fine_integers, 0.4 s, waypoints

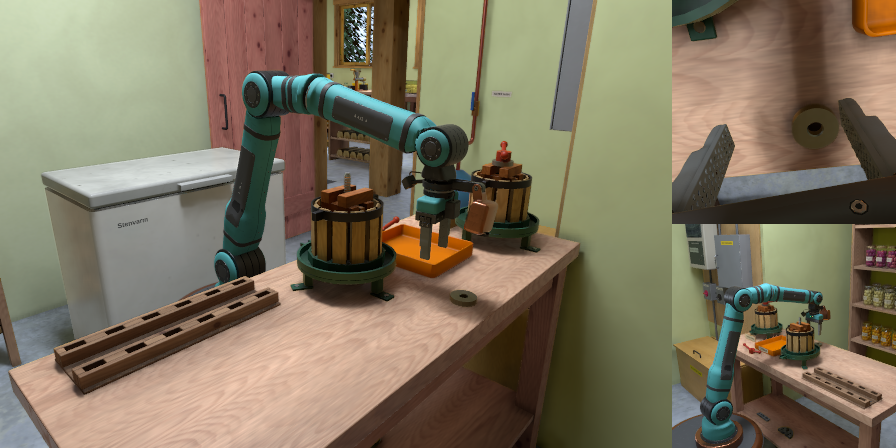R 524 568 119, 0 0 -100, -83 55 0, 78. Base. Camera 1502 406 500, -95 -5 -32, -6 100 0
52370,56781,11893,14808,-27674,-11,7778,0,0,0

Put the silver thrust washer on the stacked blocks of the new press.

54135,63709,4167,15402,-27362,-60,7778,3,-1,-1
